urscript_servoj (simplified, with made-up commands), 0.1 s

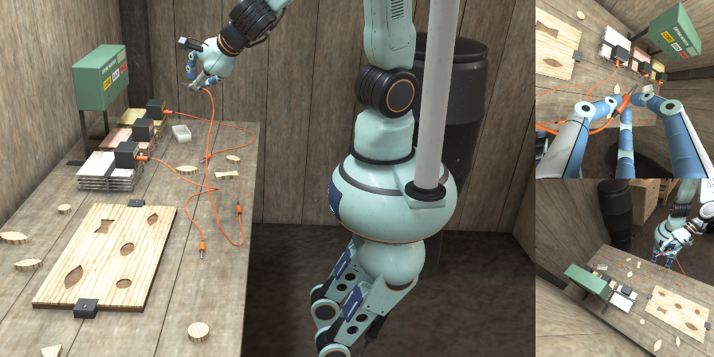R joints -23 -1 125 117 -48 -13, 450 13 1167, 53 -47 -70, -31 -88 36, 14, tips 0 -13 149, 16 9 146, -12 9 150. Torso joints 310. Base. Camera 314 1182 1529, -3 -88 -47, -100 2 3
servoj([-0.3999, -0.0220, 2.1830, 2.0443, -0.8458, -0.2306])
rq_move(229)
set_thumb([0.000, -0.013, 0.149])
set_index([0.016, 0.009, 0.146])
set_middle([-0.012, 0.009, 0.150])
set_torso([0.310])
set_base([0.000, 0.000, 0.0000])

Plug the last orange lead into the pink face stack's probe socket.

servoj([-0.3742, -0.0212, 2.1895, 2.0420, -0.8159, -0.2480])
rq_move(255)
set_thumb([0.000, -0.008, 0.147])
set_index([0.015, 0.009, 0.147])
set_middle([-0.006, 0.002, 0.146])
